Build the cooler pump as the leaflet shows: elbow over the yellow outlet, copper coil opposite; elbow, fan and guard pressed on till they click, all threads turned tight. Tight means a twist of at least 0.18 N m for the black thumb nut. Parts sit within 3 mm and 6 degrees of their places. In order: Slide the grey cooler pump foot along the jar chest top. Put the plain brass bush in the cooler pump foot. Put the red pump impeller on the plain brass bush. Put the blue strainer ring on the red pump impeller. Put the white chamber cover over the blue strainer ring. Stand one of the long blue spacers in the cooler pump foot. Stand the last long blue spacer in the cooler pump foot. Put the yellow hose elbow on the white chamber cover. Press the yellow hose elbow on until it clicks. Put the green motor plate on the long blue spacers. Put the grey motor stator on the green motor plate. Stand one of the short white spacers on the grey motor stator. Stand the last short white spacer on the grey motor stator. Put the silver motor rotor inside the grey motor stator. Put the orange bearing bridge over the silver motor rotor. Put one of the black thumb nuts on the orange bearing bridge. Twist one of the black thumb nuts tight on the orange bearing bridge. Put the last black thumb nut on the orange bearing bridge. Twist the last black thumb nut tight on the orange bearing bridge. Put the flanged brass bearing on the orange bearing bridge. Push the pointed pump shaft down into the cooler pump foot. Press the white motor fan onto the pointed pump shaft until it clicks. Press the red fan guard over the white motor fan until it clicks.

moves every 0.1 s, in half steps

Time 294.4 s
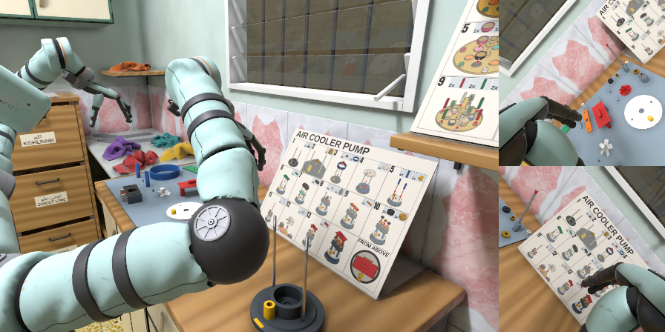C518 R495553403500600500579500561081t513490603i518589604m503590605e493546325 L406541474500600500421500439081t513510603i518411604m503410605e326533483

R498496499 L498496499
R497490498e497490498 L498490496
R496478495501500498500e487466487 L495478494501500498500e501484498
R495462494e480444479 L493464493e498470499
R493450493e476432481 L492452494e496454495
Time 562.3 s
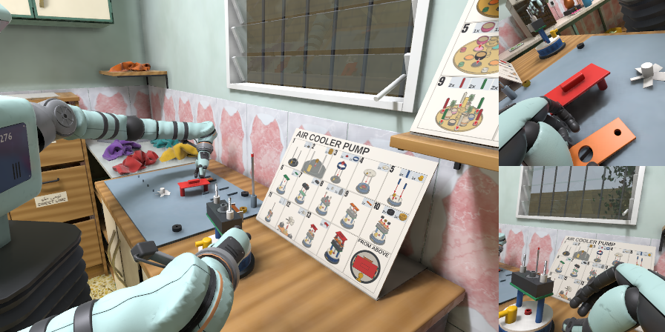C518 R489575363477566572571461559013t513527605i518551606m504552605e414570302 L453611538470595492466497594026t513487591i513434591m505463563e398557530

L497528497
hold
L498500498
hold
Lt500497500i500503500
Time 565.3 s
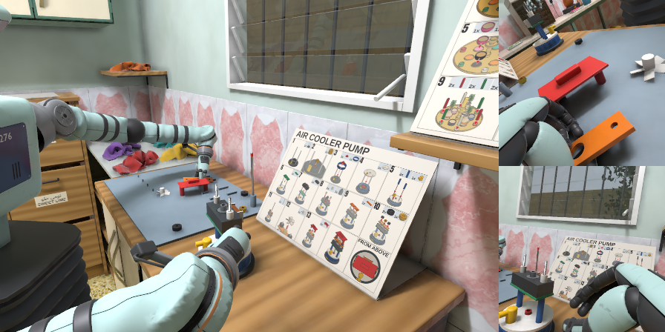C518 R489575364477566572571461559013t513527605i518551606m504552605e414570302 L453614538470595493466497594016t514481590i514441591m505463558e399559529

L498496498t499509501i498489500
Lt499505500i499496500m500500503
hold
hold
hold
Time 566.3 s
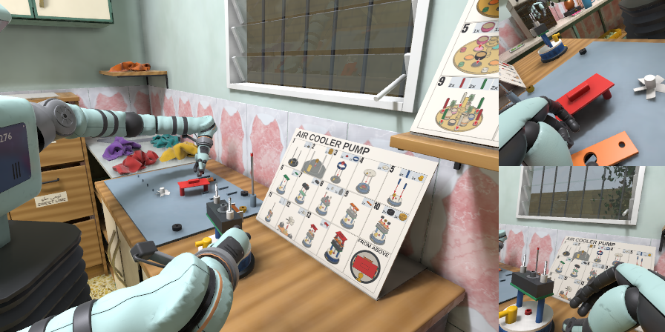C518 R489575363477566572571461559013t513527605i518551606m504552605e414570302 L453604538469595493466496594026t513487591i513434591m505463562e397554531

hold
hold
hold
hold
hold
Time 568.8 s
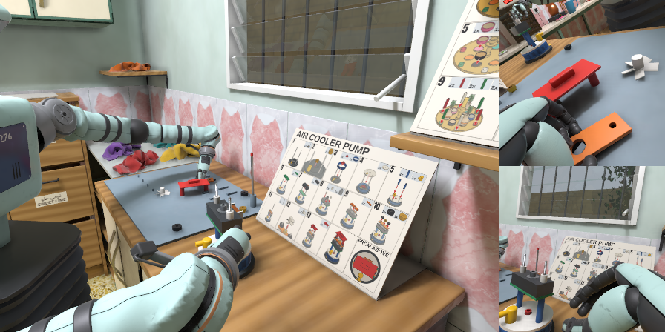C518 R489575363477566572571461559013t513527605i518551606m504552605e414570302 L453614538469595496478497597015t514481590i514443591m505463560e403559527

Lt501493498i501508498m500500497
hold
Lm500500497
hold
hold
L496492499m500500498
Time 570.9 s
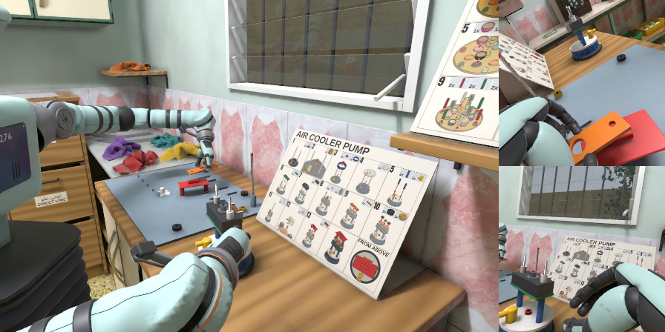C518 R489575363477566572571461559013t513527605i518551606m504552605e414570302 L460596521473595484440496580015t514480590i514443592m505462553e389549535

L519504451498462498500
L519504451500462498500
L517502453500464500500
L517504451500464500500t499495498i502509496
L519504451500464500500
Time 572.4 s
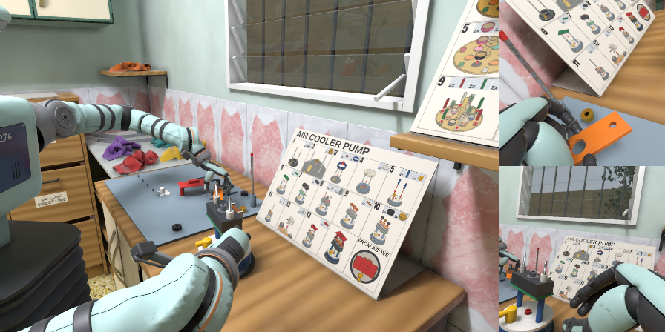C518 R489575363477566572571461559013t513527605i518551606m504552605e414570302 L478602481499595468401495489015t514480591i515443592m505462553e394549533

L519502451500464498500
L517502451500464498500
L517502455500464500500
L512502466500464500500
L505504477500468500500
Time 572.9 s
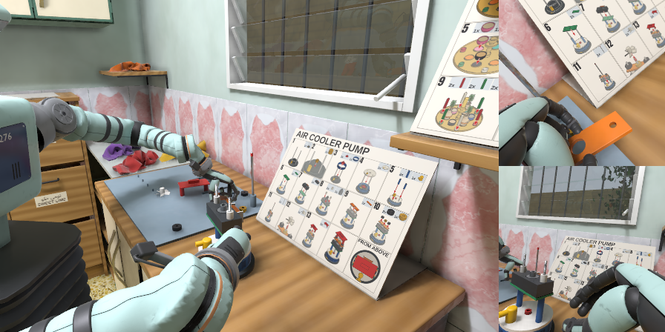C518 R489575363477566572571461559013t513527605i518551606m504552605e414570302 L484604469510595469410495456015t514480591i515443592m505462553e405562525

L504504482500476500500
L504506482500484500500
L506512481500492500500
L507520479
L506524483500500498500
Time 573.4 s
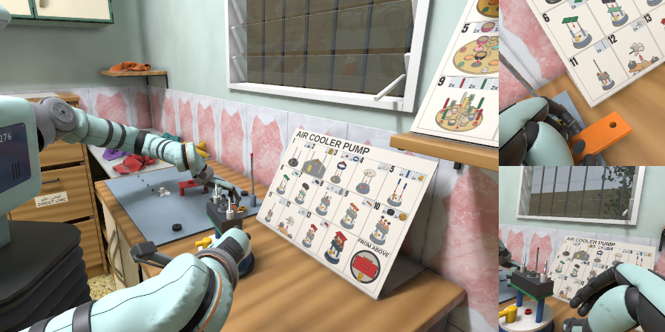C518 R489575363477566572571461559013t513527605i518551606m504552605e414570302 L486607464514595471417495444015t514480591i515443592m505462553e410568519

L502528490
L499530494
L499528496
L498516500t501495498
hold
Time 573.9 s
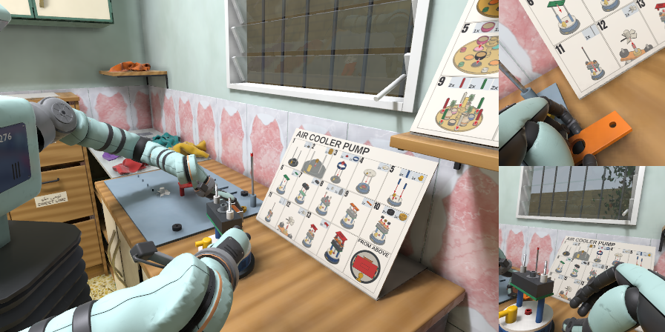C518 R489575363477566572571461559013t513527605i518551606m504552605e414570302 L487615462515595471417496444015t514480591i515443591m505462553e410572517

hold
Lt500497499i500504498
Lt499500500i500501500
L496498499t499501500i500499500
Lt499502500i500499501
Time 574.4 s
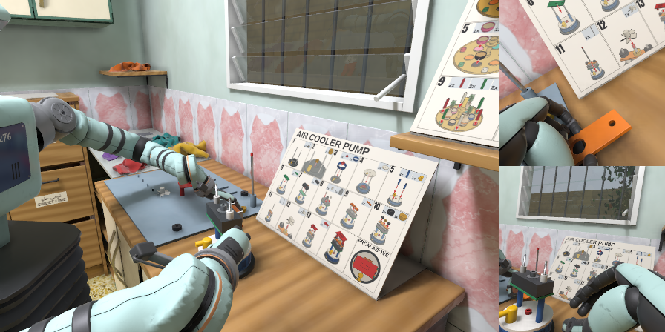C518 R489575363477566572571461559013t513527605i518551606m504552605e414570302 L487615462515595471417496444016t514481591i515442591m505462553e410572517

L498496502t499503500i500498500
L498492502t500503500i500497500
L500480500t498507500i499492500m500501503
L501468496t500505500m500502506
L501462494505500503500t500503500i499496500m500502506
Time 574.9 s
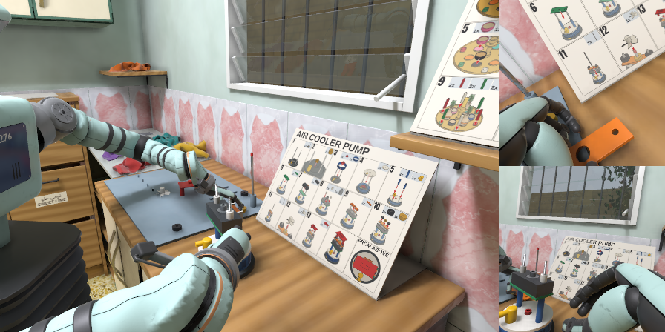C518 R489575363477566572571461559013t513527605i518551606m504552605e414570302 L487611462515595471417496444026t513487591i514435591m505463556e410571517

L504462491511500505500i499499500m500500506
L507466485517500508500
L508466481521500509500
L508470481521500509500m500500502
L507474485517500508500m500500501e539482472
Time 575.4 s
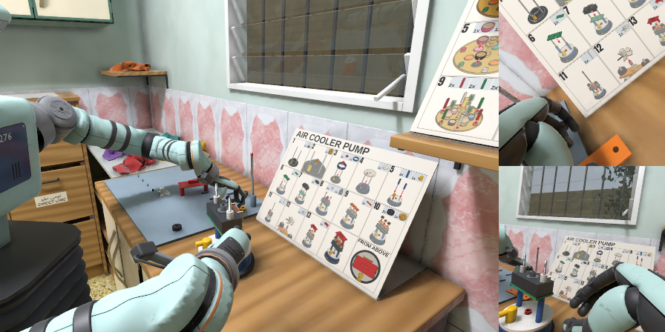C518 R489575363477566572571461559013t513527605i518551606m504552605e414570302 L489603459508599486417499444027t513488591i513434591m505463562e420567511

L502484490
hold
hold
L498496502
hold
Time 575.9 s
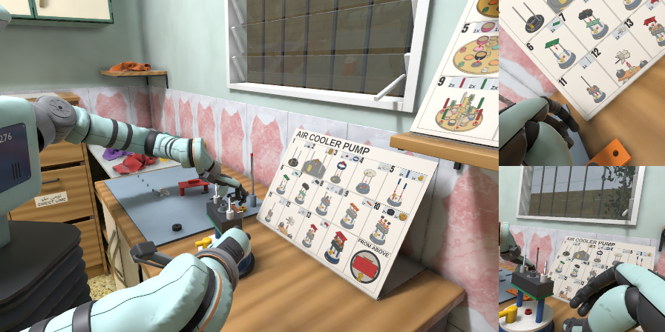C518 R489575363477566572571461559013t513527605i518551606m504552605e414570302 L490601458506599490417499444027t513488591i513434591m505463562e423566509

hold
hold
L498498502
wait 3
Li500499502m500500501
Lt501503506i500494508m500499510
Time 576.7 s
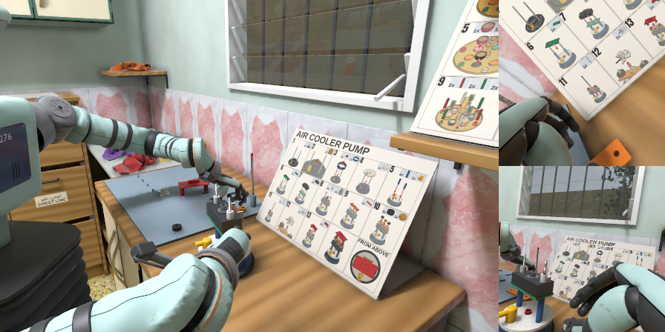C518 R489575363477566572571461559013t513527605i518551606m504552605e414570302 L490601458506599490417499444027t513488591i513433593m505463563e423566509

Lt501511512i502486513m499491527
Lt500518512i503482511m498468539
Lt501518506i504487505m499450531
Lt500512501i503495501m500462516
Lt499506499i502497499m500477502
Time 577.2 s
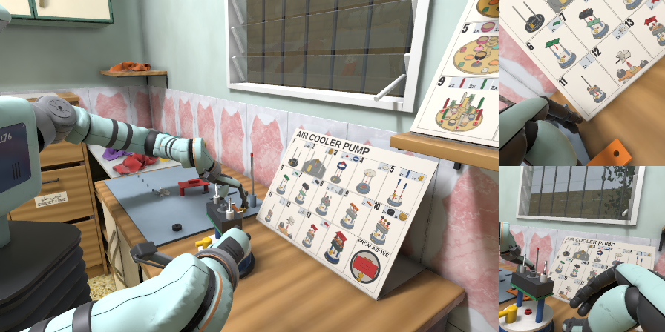C518 R489575363477566572571461559013t513527605i518551606m504552605e414570302 L490601458506599490417499444080t514509603i517415605m504419606e423566509

Lm500489500
hold
hold
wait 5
Lt500491502i500503501m500503500
Lt500486502i500508501m500509500
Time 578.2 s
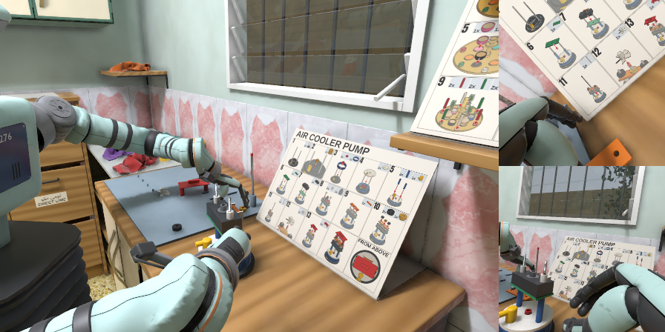C518 R489575363477566572571461559013t513527605i518551606m504552605e414570302 L490601458506599490417499444081t513506604i518415605m504412606e423566509

Lt500484501i500511500m500512500
Lt500488500i500509499m500511499
Lt500490500i500508499m500511500
Li500510500m500512500
Lt500495500i500505500m500505500
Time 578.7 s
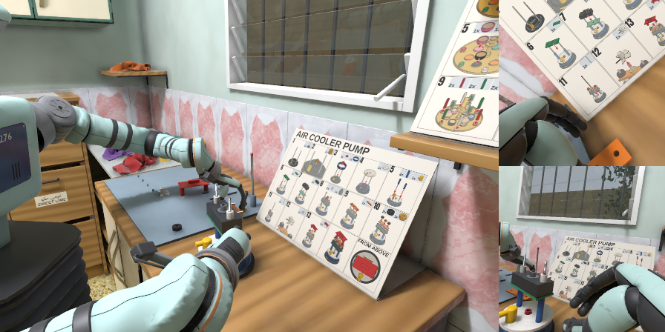C518 R489575363477566572571461559013t513527605i518551606m504552605e414570302 L490601458506599490417499444046t513489605i517431605m504430605e423566509

Li500505500m500505500
Lt500497500i500501500m500501500
Lt500492499i500505500m500503500
L498500500t500499500i500502500m500501500
L496512499502500500500t500502500i501500500m500501500
L497524497502502500500i500499500
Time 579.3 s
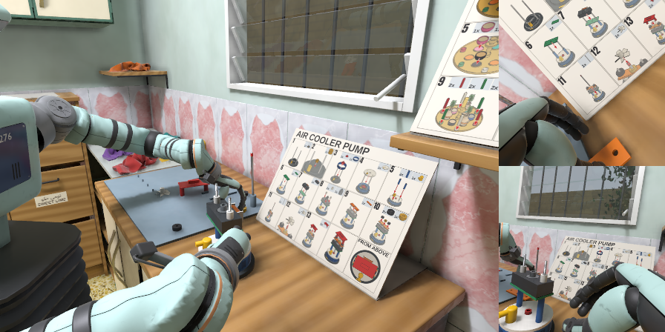C518 R489575363477566572571461559013t513527605i518551606m504552605e414570302 L490603458506599490417499444038t513485605i518435605m504433605e423566509

L498530498i500499500
L498532498
L496532499502502498500
L496526499
L498512500
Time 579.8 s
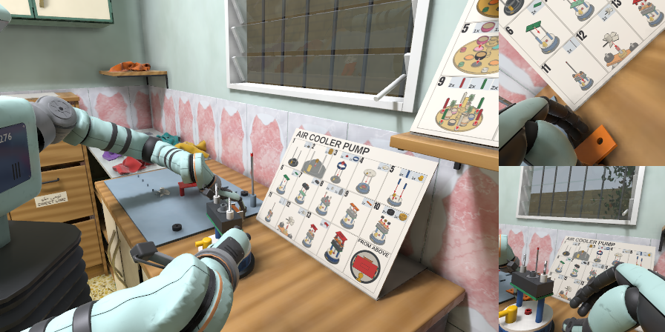C518 R489575363477566572571461559013t513527605i518551606m504552605e414570302 L490612457506599491416500445041t513487605i518434605m504433605e421571508

L498502500
hold
Lt500496500i500503500m500504500
Lt500495500i500505500m500505500
Lt500495500i500505500m500505500
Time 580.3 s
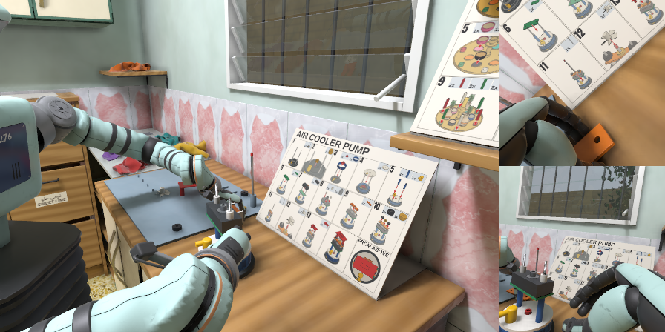C518 R489575363477566572571461559013t513527605i518551606m504552605e414570302 L490612457506599491416500445034t513484605i518438605m504437605e421571508

Lt500495500i500505500m500505500
Lt500496500i500505500m500505500
Lt500496500i500505500m500505500
Lt500499500i500501500m500501500
Lt500493498i500504499m500502499
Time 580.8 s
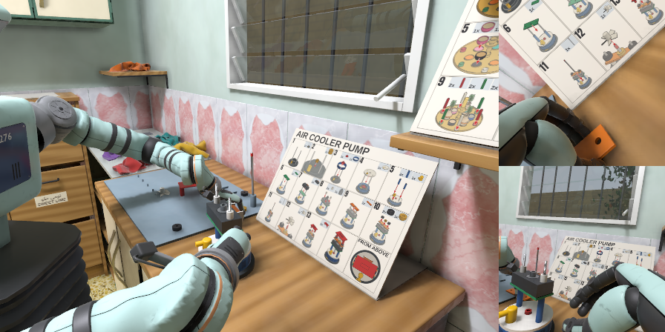C518 R489575363477566572571461559013t513527605i518551606m504552605e414570302 L490612457506599491416500445028t513482605i518442606m504441606e421571508

Lt501486496i500507498m500503498
Lt501483495i500510497m500505498
hold
Lt501484496i499511497m500506498
hold
hold
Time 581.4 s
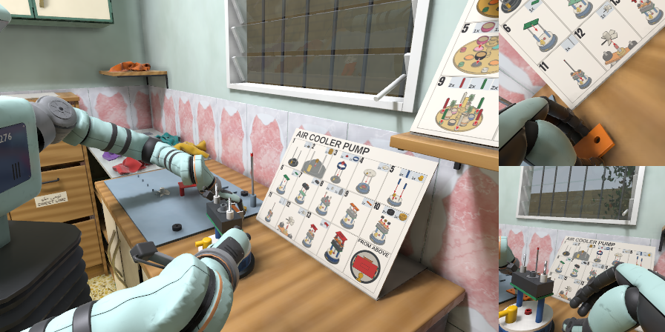C518 R489575363477566572571461559013t513527605i518551606m504552605e414570302 L490612457506599491416500445025t513479604i517442605m504441605e421571508

L498468500
L498438498
L499414494
L497400485
L496396470
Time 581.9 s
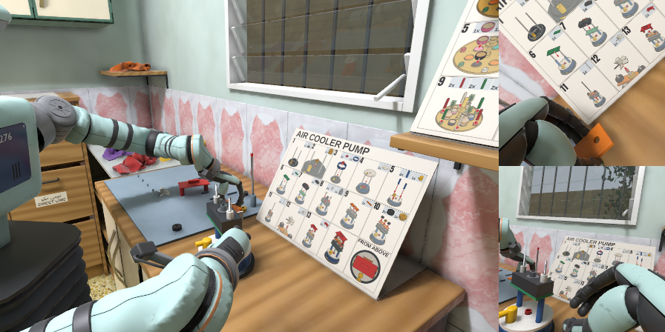C518 R489575363477566572571461559013t513527605i518551606m504552605e414570302 L490596455506599491416501445025t513479604i517442605m504442605e425564508

L498400456500504502500
L499408442500506502500
L497416432500508500500
L496420425500508500500
L497424421500508500500
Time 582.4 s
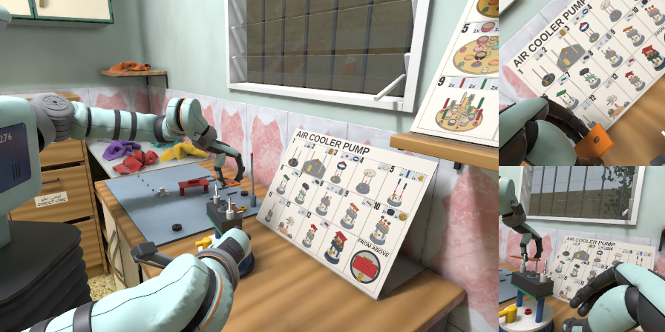C518 R489575363477566572571461559013t513527605i518551606m504552605e414570302 L489572439505599491413500450025t513479604i517442605m504442605e437550497

L497424421498508500500e537424445
L495424423498508500500e531418444
L495426423498508500500e524420442
L497432423498508502500
L496454429498508500500
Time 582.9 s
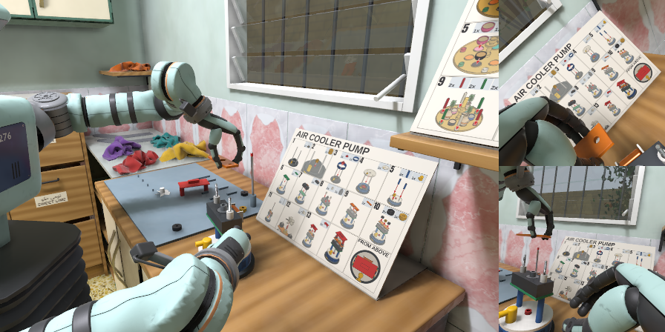C518 R489575363477566572571461559013t513527605i518551606m504552605e414570302 L489552417504599490410499456025t513479604i517442605m504442605e445528481

L496488438498506500500
L497522458
L497548479
L497556493e504554493
L496550499
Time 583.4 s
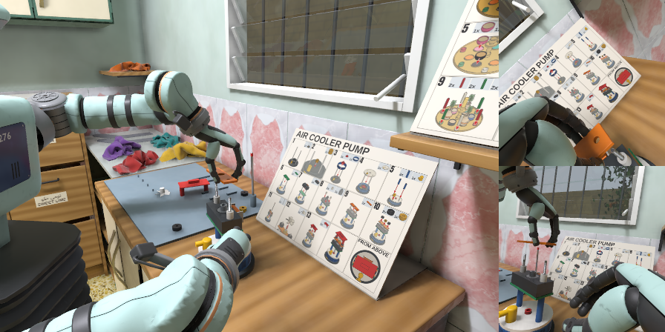C518 R489575363477566572571461559013t513527605i518551606m504552605e414570302 L489560407504599489409499459025t513479604i517442605m504442605e447533473

L498530502
hold
hold
hold
hold
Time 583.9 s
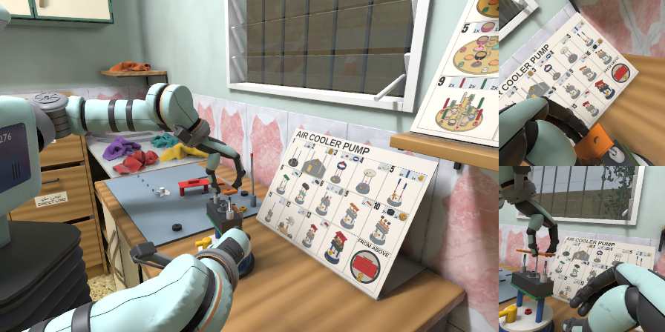C518 R489575363477566572571461559013t513527605i518551606m504552605e414570302 L489564407504599489409499459025t513479604i517442605m504442605e447536473

hold
L497496503
L497496505
hold
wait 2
L498498500503502497500
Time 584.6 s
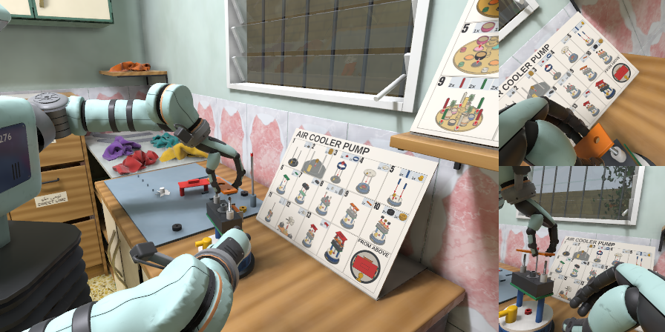C518 R489575363477566572571461559013t513527605i518551606m504552605e414570302 L489564407504599489409499459025t513479604i517442605m504442605e447536473

L498500500507502495500
L496500499507502495500
L496500499505502495500
L496502499505500497500
L498506500505500497500
